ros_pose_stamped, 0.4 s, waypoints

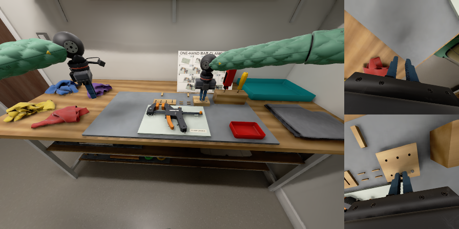R 782 -148 59, 0 0 -100, -1 -100 0, 8. L 625 420 155, 0 0 -100, -87 -50 0, 21. Base. Head 3 38. Camera 147 7 434, 78 4 -63, 5 -100 0
right_pose: {position: {x: 0.7818, y: -0.1482, z: 0.0591}, orientation: {x: 1.000, y: -0.007, z: 0.000, w: 0.000}}
right_gripper: {position: 0.0079}
left_pose: {position: {x: 0.6248, y: 0.4199, z: 0.1552}, orientation: {x: -0.866, y: 0.500, z: 0.000, w: 0.001}}
left_gripper: {position: 0.0206}
base: {forward: 0.0000, left: 0.0000, turn_left: 0.000}
head: {pan: 0.055, tilt: 0.672}

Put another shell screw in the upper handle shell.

right_pose: {position: {x: 0.7620, y: -0.1346, z: 0.0874}, orientation: {x: 1.000, y: -0.007, z: 0.000, w: 0.000}}
right_gripper: {position: 0.0000}
left_pose: {position: {x: 0.6241, y: 0.4201, z: 0.1556}, orientation: {x: -0.866, y: 0.500, z: 0.000, w: 0.002}}
